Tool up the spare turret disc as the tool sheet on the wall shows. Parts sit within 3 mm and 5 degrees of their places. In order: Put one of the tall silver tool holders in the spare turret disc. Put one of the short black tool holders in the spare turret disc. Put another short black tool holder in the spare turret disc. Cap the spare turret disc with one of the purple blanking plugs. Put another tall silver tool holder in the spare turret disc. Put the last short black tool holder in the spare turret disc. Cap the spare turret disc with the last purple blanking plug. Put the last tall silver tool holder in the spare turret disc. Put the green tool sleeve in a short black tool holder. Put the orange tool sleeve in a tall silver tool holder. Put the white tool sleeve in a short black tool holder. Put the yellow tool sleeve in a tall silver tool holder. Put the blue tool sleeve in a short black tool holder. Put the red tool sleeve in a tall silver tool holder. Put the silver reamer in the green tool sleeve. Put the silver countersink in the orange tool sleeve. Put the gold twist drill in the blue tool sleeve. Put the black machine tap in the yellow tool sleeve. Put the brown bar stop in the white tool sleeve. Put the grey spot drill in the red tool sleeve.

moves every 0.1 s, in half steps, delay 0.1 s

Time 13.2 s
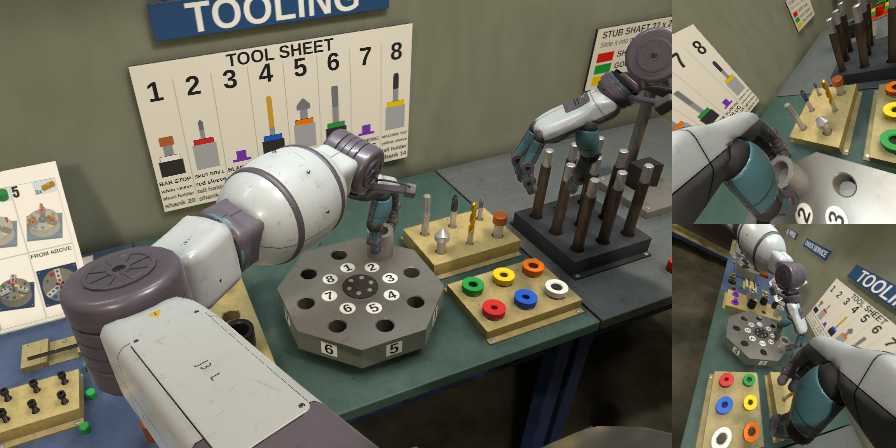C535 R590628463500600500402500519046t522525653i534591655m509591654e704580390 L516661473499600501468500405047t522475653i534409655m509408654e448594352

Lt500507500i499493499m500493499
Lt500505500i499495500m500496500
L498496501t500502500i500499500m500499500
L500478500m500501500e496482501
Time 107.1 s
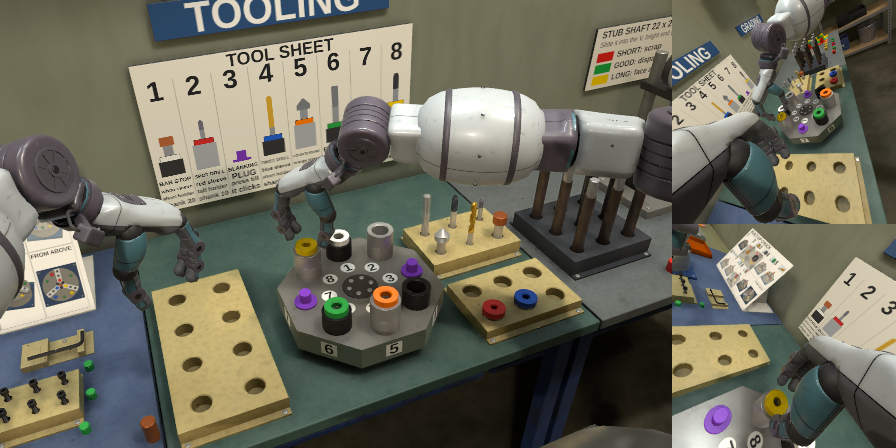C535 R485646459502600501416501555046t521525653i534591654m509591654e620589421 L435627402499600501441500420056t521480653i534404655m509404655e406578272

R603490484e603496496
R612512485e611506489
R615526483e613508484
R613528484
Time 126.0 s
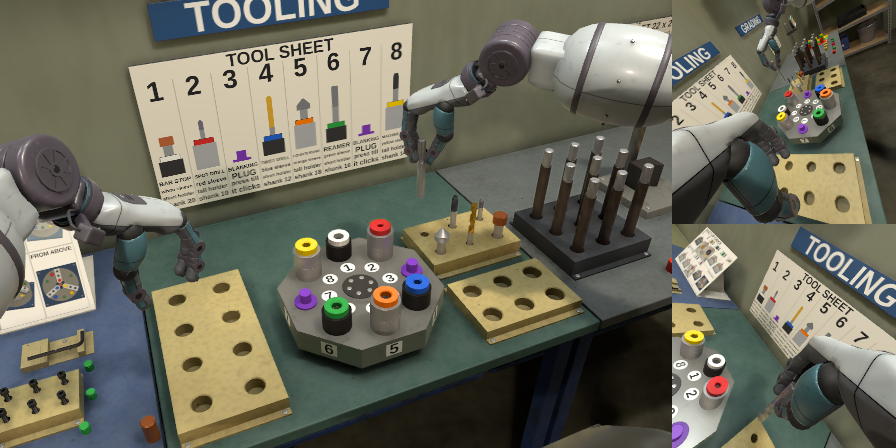C535 R535624487495600505422493562002t522547652i534572655m509567653e661580416 L436627402499600500441500420056t521480653i534404655m509404655e406578272

R437476404e485488506
R436492402e479492508
R434494401
R435502398
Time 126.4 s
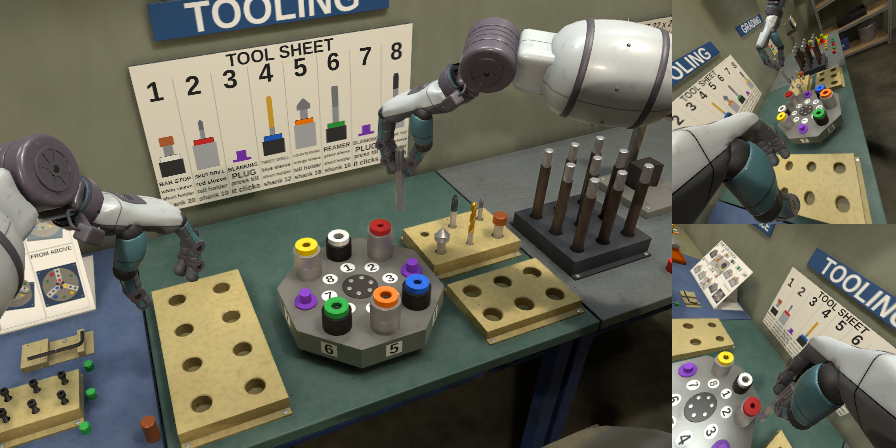C535 R523621466496600504422494562002t522547652i534572655m509567654e657578417 L436627402499600500441500420056t521480653i534404655m509404655e406578272

R435500398
R436500402e459498511
R434500401e451498512
R436500400e445496512
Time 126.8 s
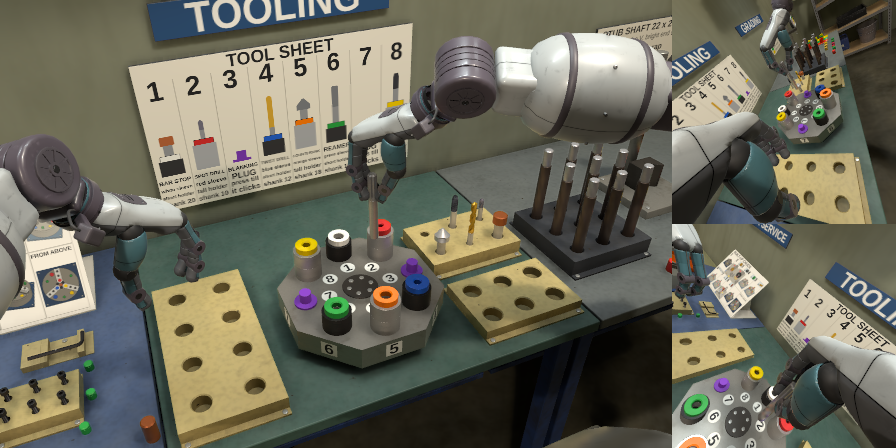C535 R509621446496600504422494562002t522547652i534572655m509567654e648578419 L436626402499600500441500420056t521480653i534404655m509404655e406578272

R438506401e442502511
R441514409t502513496i497489496m500498499e440506509
R451528424e447514507
R469542450e469524503
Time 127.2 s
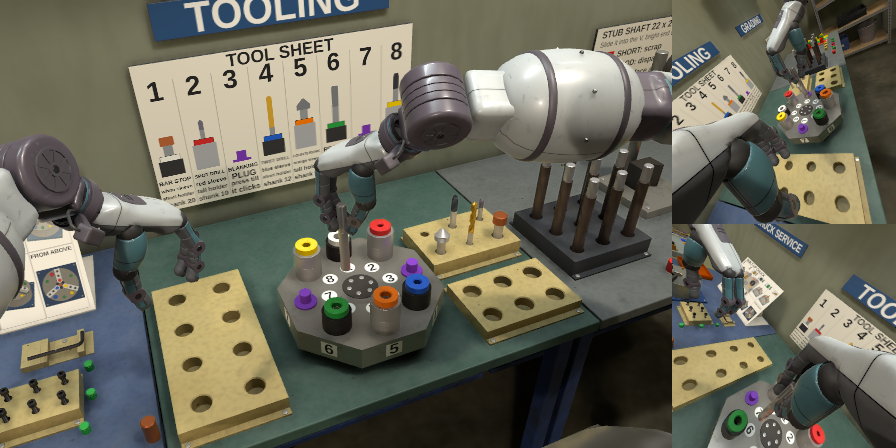C535 R498625427496600504422494562002t522547653i534572655m509567653e637580421 L436627402499600500441500420056t521480653i534404655m509404655e406578272

R484544474e483526500
R495536491e497522499
R499526498e502512499
R501518502
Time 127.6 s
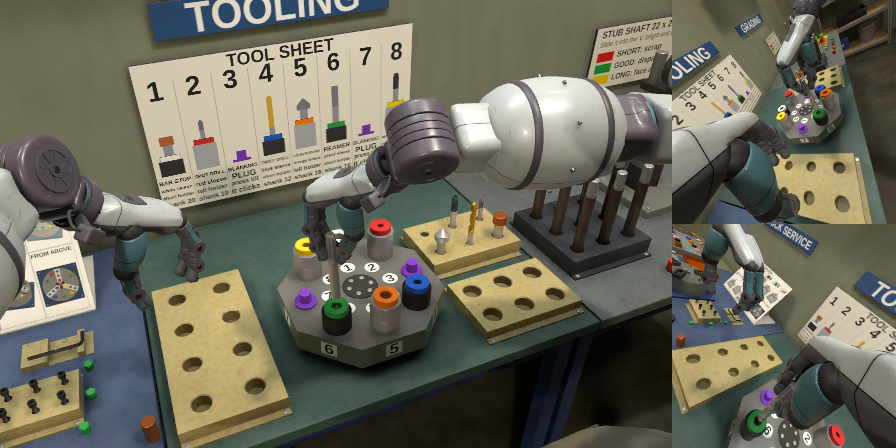C535 R496632423496600504422494562002t522547653i534572655m509567653e635584421 L436626402499600501441500420056t521480653i534404655m509404655e406578272

R500512500
hold
hold
hold
R503502501
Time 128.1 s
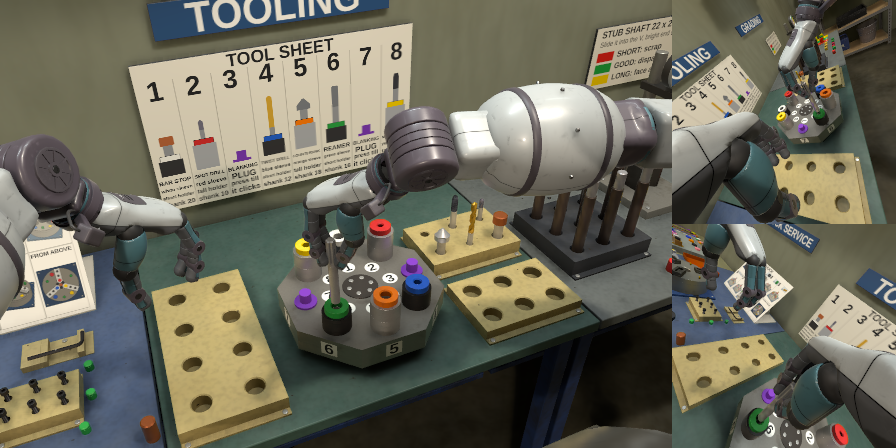C535 R496634423496600504422494562002t522547653i534572655m509567653e635585421 L436626402499600501441500420056t521480653i534404655m509404655e406578272

R501504502
R501506502
R501504502
R501506502
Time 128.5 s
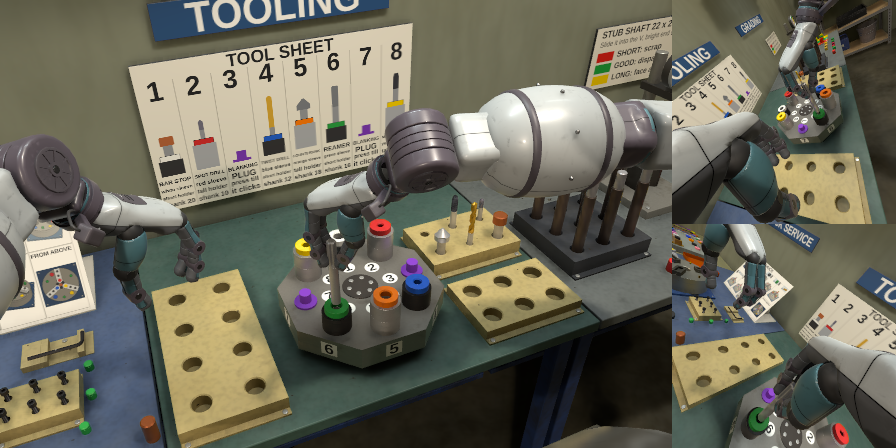C535 R496635424496600504422494562002t522547653i534572655m509567653e635585421 L436627402499600501441500420056t521480653i534404655m509404655e406578272

R500508500m500499500
R499508498
R500508500
R500506500
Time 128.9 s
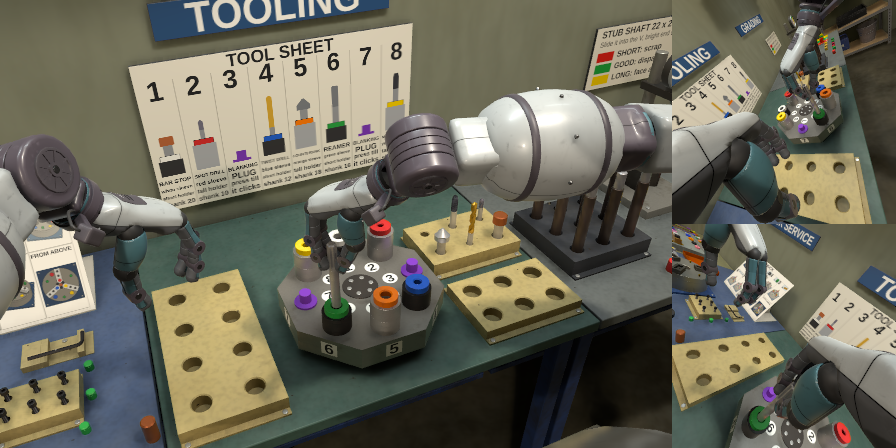C535 R496637424496600504422494562002t522547653i534572655m509567654e635587421 L436626402499600501441500420056t521480653i534404655m509404655e406578272

R500506500
hold
hold
hold
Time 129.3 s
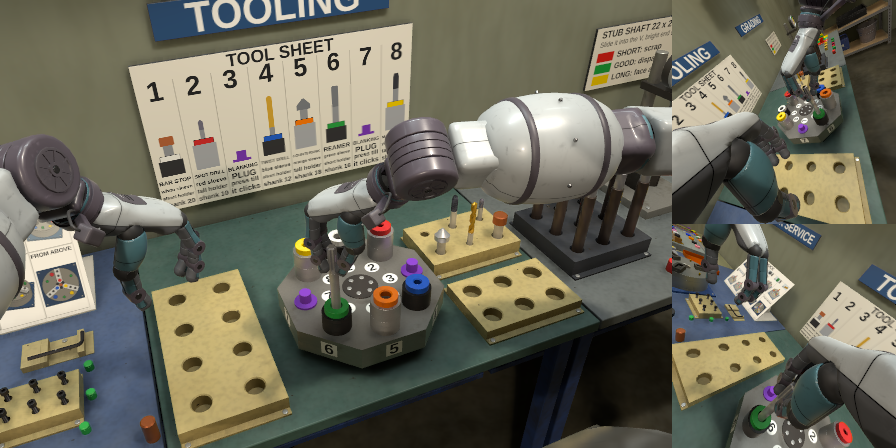C535 R496638424496600504422494562002t522547653i534572655m509567654e635587420 L436626402499600501441500420056t521480653i534404655m509404655e406578272

R502506499501500502500
R504514499501500504500
R506524498501500504500
R504526499501500504500
R504528499
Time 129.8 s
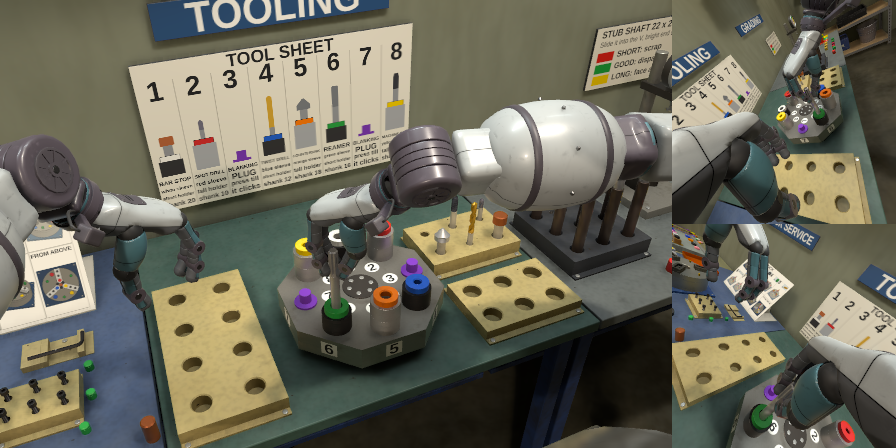C535 R496641424494600505422492562002t522547653i534572655m509567654e637591420 L436626402499600501441500420056t521480653i534404655m509404655e406578272

R502524499
R500518500
R500514500t502510497i498491497e502502499
R500508500t501503499i499497499m500499500e500498500
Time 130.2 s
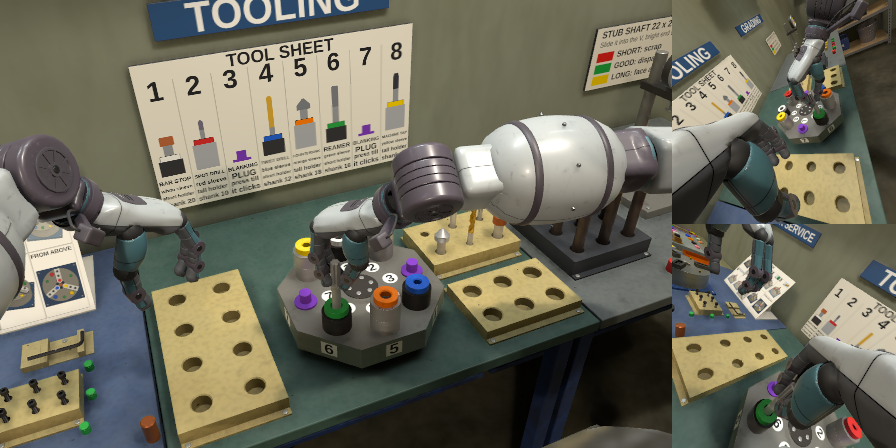C535 R497646424493600505422491562002t522547653i534572655m509567654e637593419 L436626402499600501441500420056t521480653i534404655m509404655e406578272

R500504500t500499500i500501500m500501500e502500499
Re502502499
Rt500499500m500502500
Ri499500500
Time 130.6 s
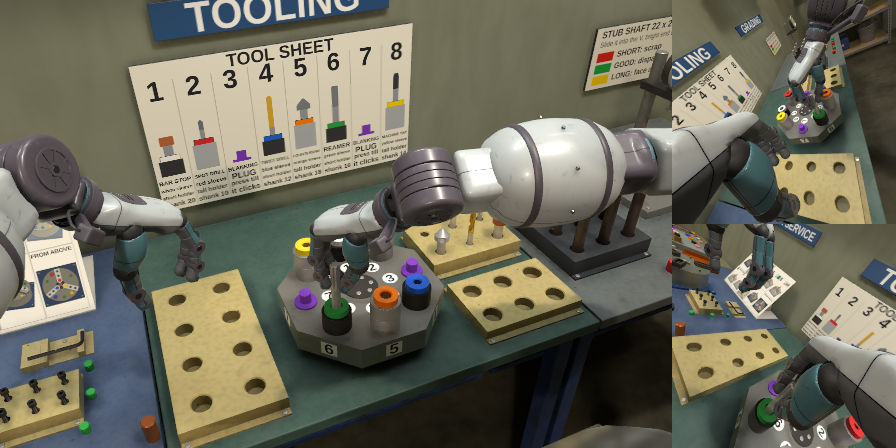C535 R497647424493600505422491562005t522545653i534574655m509567653e637593419 L436626402499600501441500420056t521480653i534404655m509404655e406578272

R500502500t500497500i499502500m500505501
Rt500493500i499505499m500511501
Rm501511501
Rt500497500i500502499
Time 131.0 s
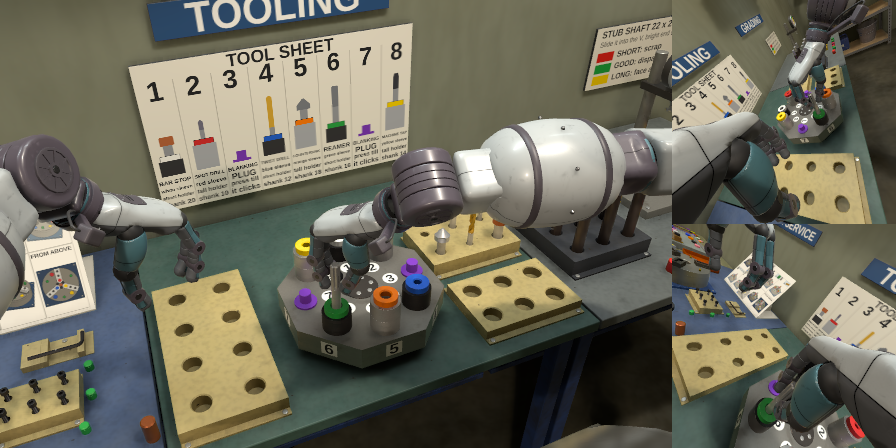C535 R497647424493600505422491562016t522540653i533578655m509575654e637593419 L436627402499600501441500420056t521480653i534404655m509404655e406578272

R500490500t500499500m500502500
R500468500t500496500i500503500m500503500
R500440500t500492500i500507500m500506500
R500414500e496452508
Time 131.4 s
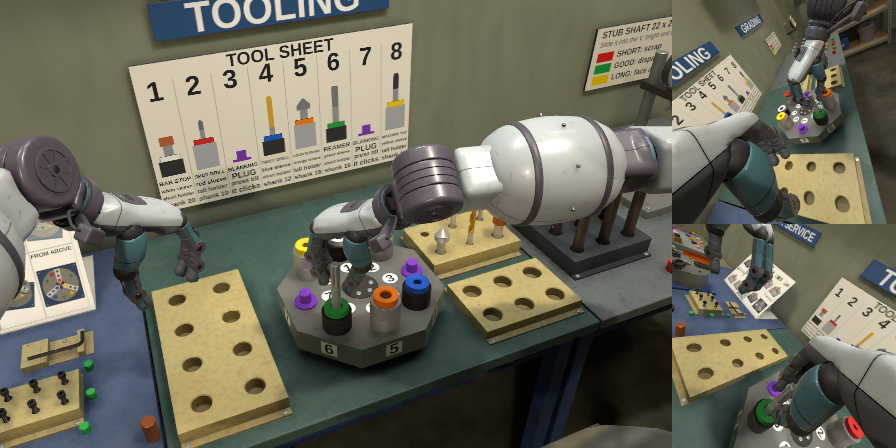C535 R497643424493600505422491562024t522537653i533580654m509581655e637590420 L436627402499600501441500420056t521480653i534404655m509404655e406578272

R512418515e513450506
R540458545e542468497
R565502572497500497500e567492490
R576524585e574500486
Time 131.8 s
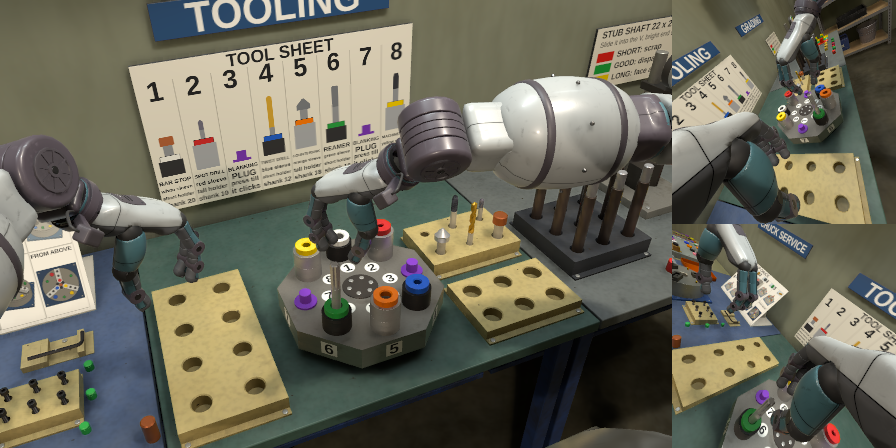C535 R501631429493600505422492562034t522531653i533585654m509585655e644583419 L435626402499600501441500420056t521480653i534404655m509404655e406578272

R578534584497500497500
R575536583499500496500
R575536581499500496500
R573536582499500496500e549504484
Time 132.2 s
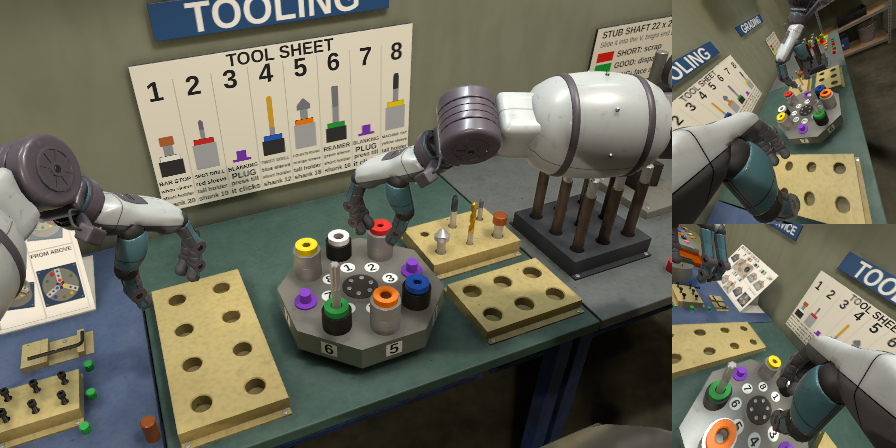C535 R517637447496600503421495562034t522531653i533586654m509585655e658585416 L436626402499600501441500420056t521480653i534404655m509404655e406578272

R575536583499502496500e546498485
R575534583499502496500
R575536583499500496500
R575534583499500496500
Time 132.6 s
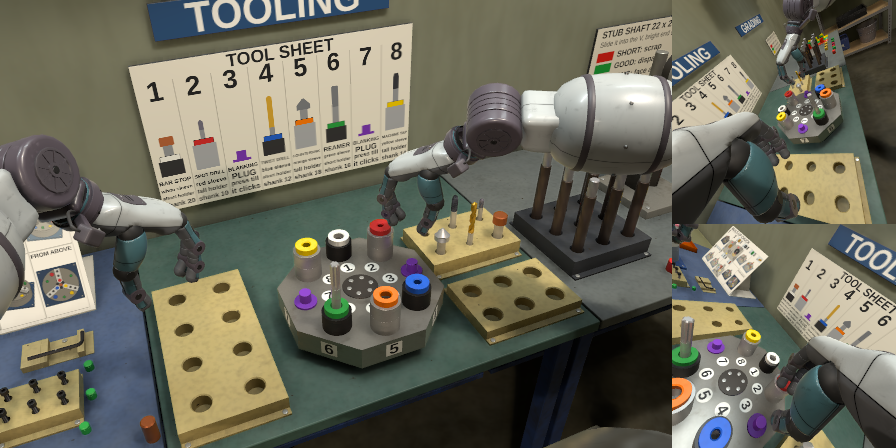C535 R533645464499600501422498562034t522531653i533586654m509585655e666586413 L436627402499600501441500420056t521480653i534404655m509404655e406578272

R572538580499500496500e524506489
R568542575e518506491
R554542559499500498500
R531540533
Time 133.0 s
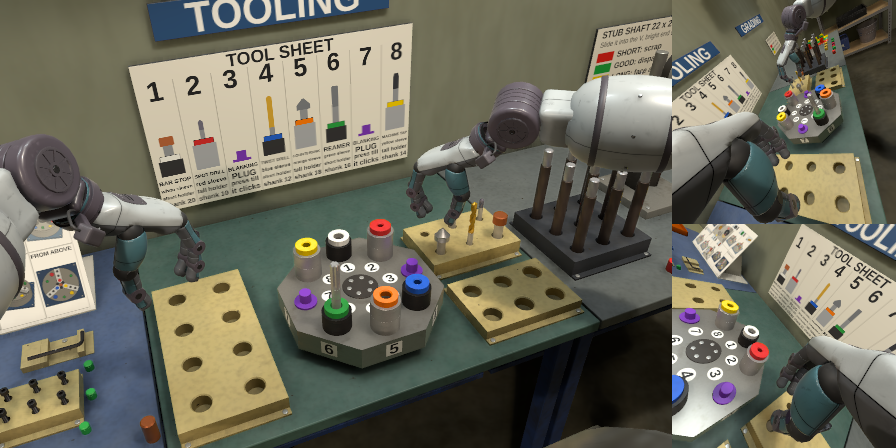C535 R547653480500600500421500562034t522531653i533586654m509585655e670588411 L436626402499600501441500420056t521480653i534404655m509404655e406578272

R511530513
hold
hold
hold
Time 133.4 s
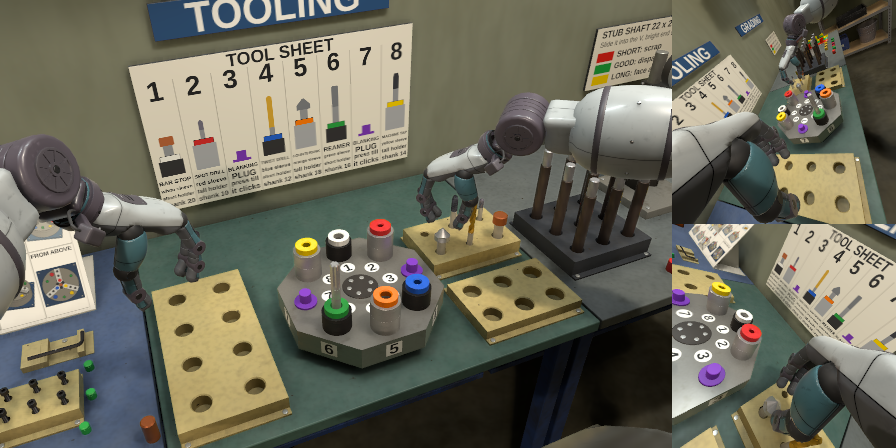C535 R550658483501600500421501562034t522531653i533586654m509585655e670590411 L436627402499600501441500420056t521480653i534404655m509404655e406578272

hold
R499524498
R499546498499500498500t500501501m500498500
R499554498t500505501i500496501m500495500
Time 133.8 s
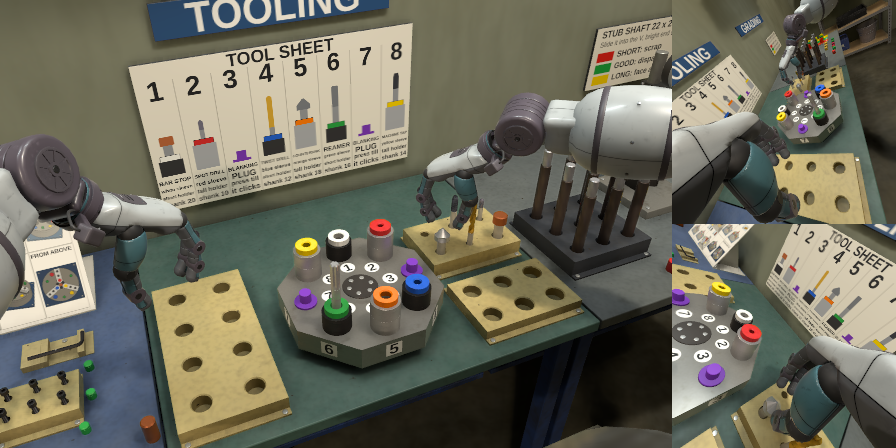C535 R550661482501600500421501562034t522531653i533586654m509585655e669592411 L436626402499600501441500420056t521480653i534404655m509404655e406578272

R498542501t500505500i500496500m500495500
R500528500t500506500i500495500m500495500
R501518497t500502500i500494500m500501500e498500501
Rt500504499i500498500m500498499
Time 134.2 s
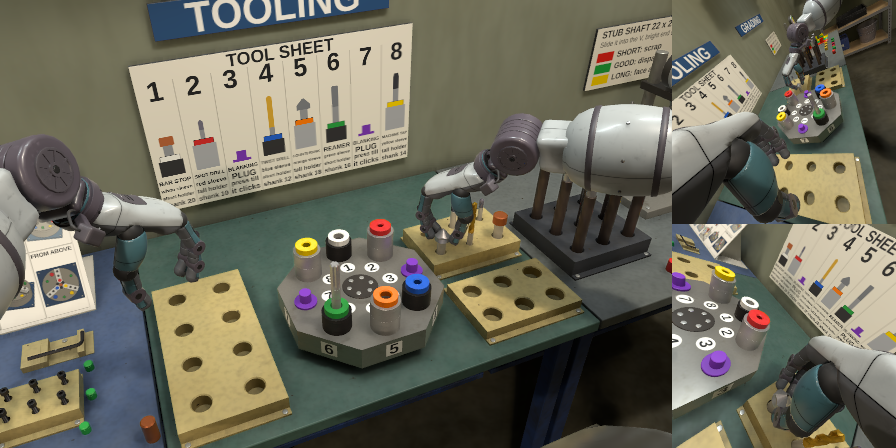C535 R549668483502600500421501562026t522535654i533581655m509580655e668594411 L436626402499600501441500420056t521480653i534404655m509404655e406578272

R500504500t501513496i499495498m499493497
Rt502518494i499493497m499490496
hold
Ri499491498m500490497
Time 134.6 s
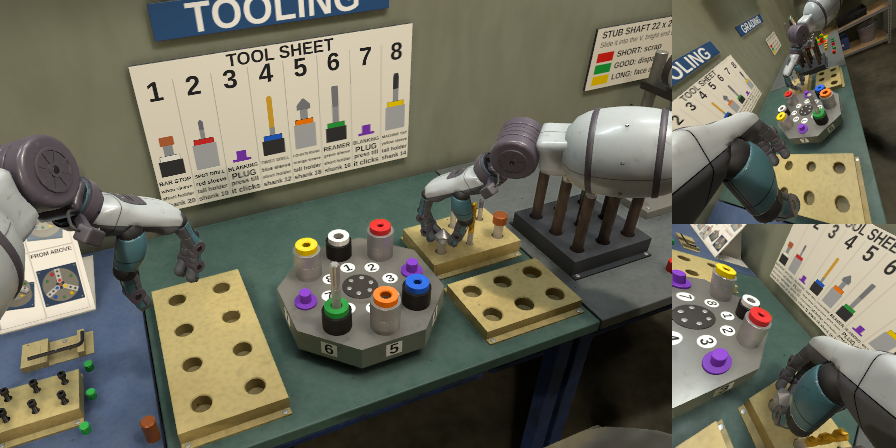C535 R549669482502600500421501562023t522538653i534581654m509580654e668594411 L436627402499600501441500420056t521480653i534404655m509404655e406578272

Rt501516496
hold
hold
R502496499
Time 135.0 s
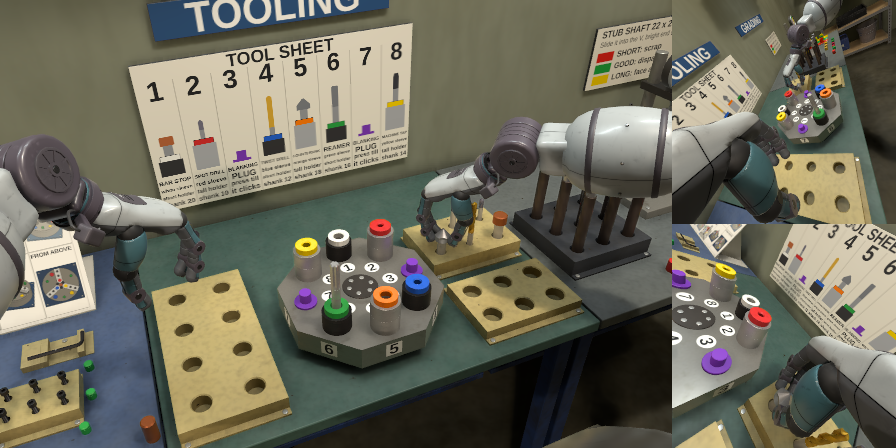C535 R549669482502600500421501562022t522537653i534580655m509580654e668594411 L436626402499600501441500420056t521480653i534404655m509404655e406578272

R502492499
R500484500
R499478498t501519494i499491497m499489496
R499470498t502522493i498489497m499488496
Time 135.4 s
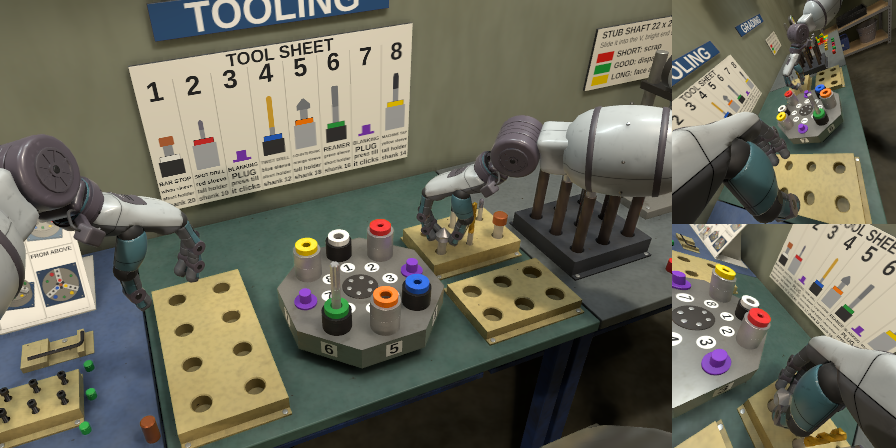C535 R550667483502600500421501562022t522537653i534580655m509580654e669593411 L436627402499600500441500420056t521480653i534404655m509404655e406578272

R499464498t502523492m499488495
R497450499t502524492i498488496m500487495
R496434495
R487416481e507464502
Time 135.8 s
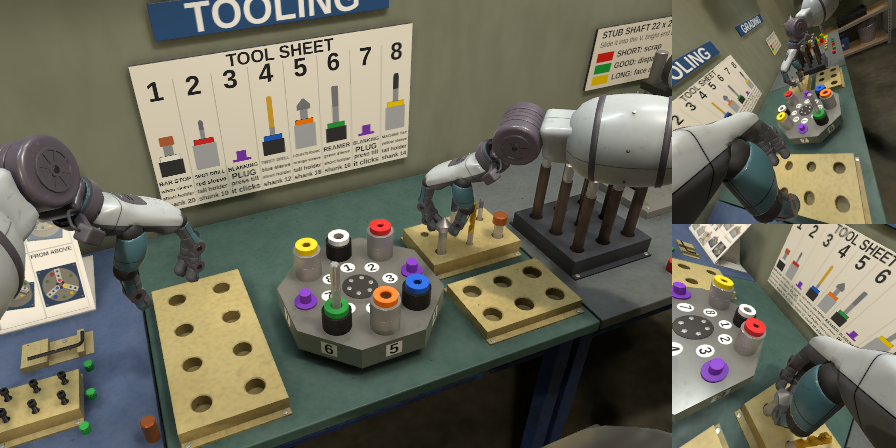C535 R549659482502600500421501562022t522538653i533580654m509579654e670590411 L436627402499600501441500420056t521480653i534404655m509404655e406578272

R475408462e502456506
R462418437
R453436419
R445452409
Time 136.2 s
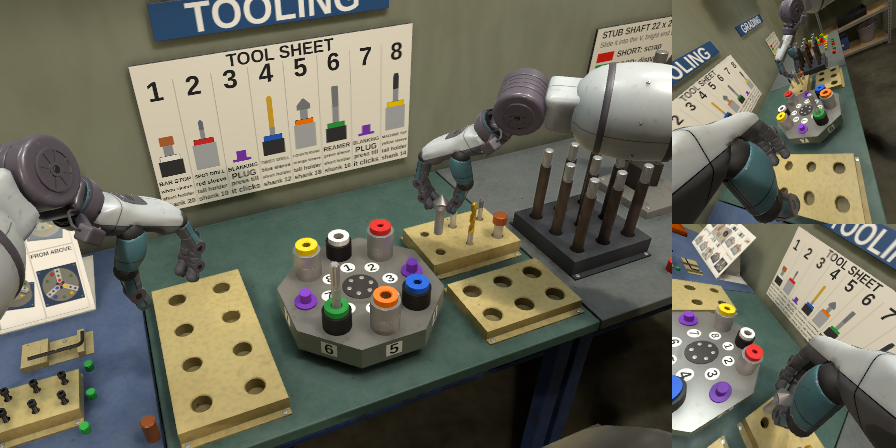C535 R544642473502600500421501562022t522538653i534580654m509579655e670583412 L436627402499600500441500420056t521480653i534404655m509404655e406578272

R443464404
R442472400e476486511
R442472400e471484513
R442474400e467486514
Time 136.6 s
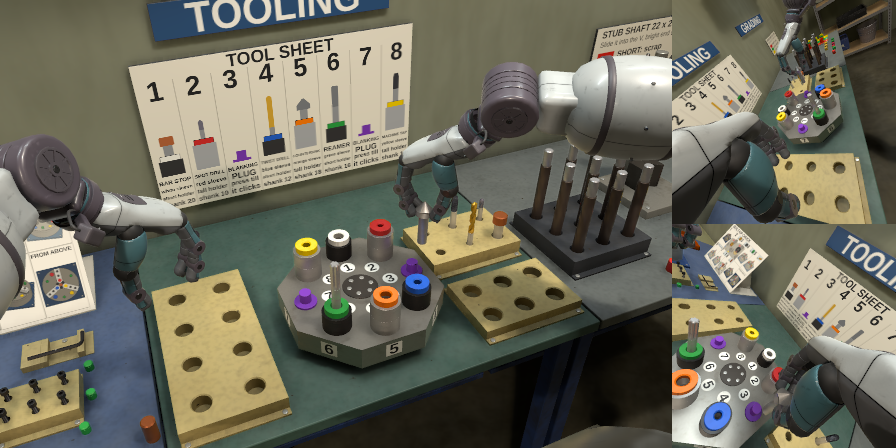C535 R532635453502600501422501562022t522538653i534580654m509579655e665580414 L436626402499600500441500420056t521480653i534404655m509404655e406578272

R442478400e457492516
R444476406e451492516
R448478411e451492516
R458492426e458498513
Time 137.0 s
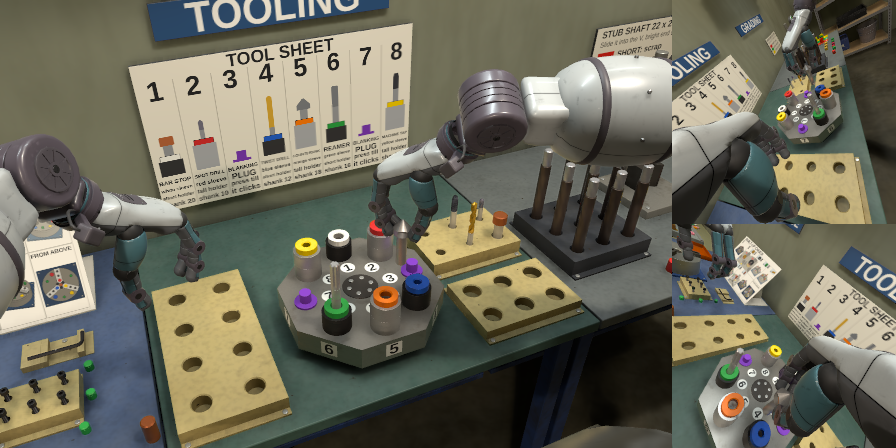C535 R521630433502600501422501562022t522538653i534580654m509579655e656579417 L436626402499600501441500420056t521480653i534404655m509404655e406578272

R470504447e465504509
R483514472e482508504
R496522489498500501500
R502522499
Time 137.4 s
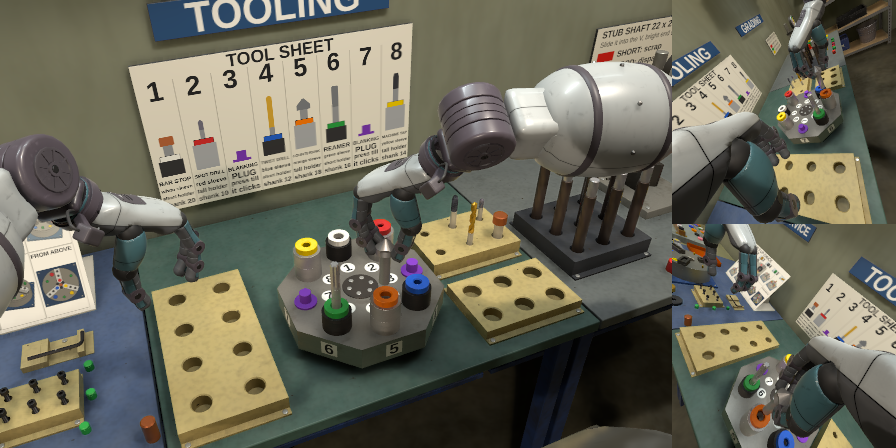C535 R515631423502600500422501562022t522538653i534580654m509579655e652580418 L436627402499600501441500420056t521480653i534404655m509404655e406578272

R501512502
R500506500
hold
hold
